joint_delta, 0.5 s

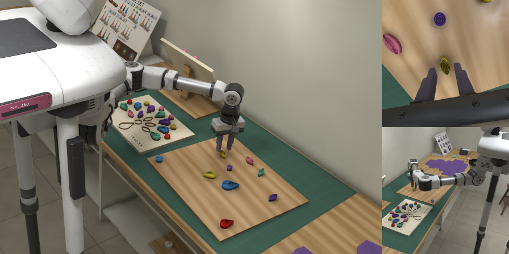R joints -42 87 90 97 93 90 52, 768 -60 851, 0 0 -100, -96 29 0, 32. Torso joints 611. Base. Camera -296 -977 1843, 58 60 -55, 77 -63 11

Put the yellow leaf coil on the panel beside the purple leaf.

R501488514495514486504500 B500500500
